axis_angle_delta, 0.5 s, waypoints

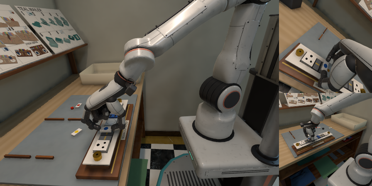R 503 96 75, -1 0 -100, 100 -9 -1, 21, tips 24 38 155, 24 97 157, 9 64 92, -15 60 81, -31 59 74. Base. Camera 371 519 429, 1 -90 -45, -100 2 -6

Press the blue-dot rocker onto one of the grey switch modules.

position: -0.1 -0.1 -0.7; rotation: -0.06 -0.92 0.39 2.3; gripper: 0.6; thumb: 0.0 0.3 -0.1; index: 0.0 -0.3 -0.1; middle: 0.0 -0.1 0.0; ring: 0.0 0.0 0.0; little: 0.1 0.0 0.1
